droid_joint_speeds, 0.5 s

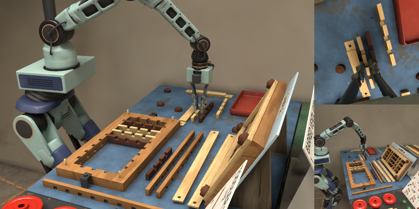R joints -2 57 20 85 -25 43 -52, 578 145 27, 0 0 -100, 99 -12 0, 14. Torso joints 356. Base. Camera 871 -1296 658, -29 88 -38, 95 30 -3

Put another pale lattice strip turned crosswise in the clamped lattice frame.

[0.00, 0.00, 0.00, 0.01, 0.00, -0.01, 0.00, 1.00, 0.000, 0.000, 0.000, 0.000]
